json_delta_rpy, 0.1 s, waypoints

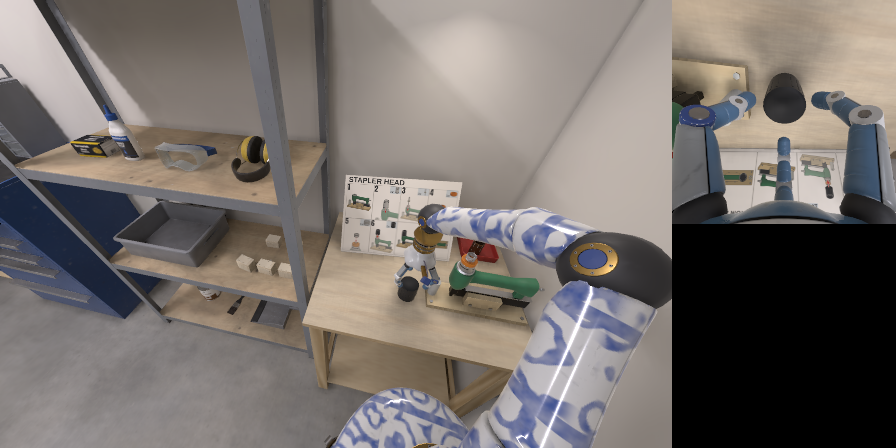R 524 88 92, 0 0 -100, 31 95 0, 72, tips 0 -44 147, 38 22 147, -38 22 147. Head 18 42. Camera 19 177 732, 71 23 -67, 31 -95 0

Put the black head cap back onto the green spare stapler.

{"arm": {"position": {"x": 0.1, "y": 0.0, "z": -19.3}, "rotation": {"roll": 0.0, "pitch": -0.1, "yaw": -0.1}, "thumb": {"thumb_x": 0.0, "thumb_y": 0.4, "thumb_z": -0.1}, "index": {"index_x": -0.1, "index_y": -0.1, "index_z": -0.1}, "middle": {"middle_x": -0.2, "middle_y": 0.2, "middle_z": 0.0}}}
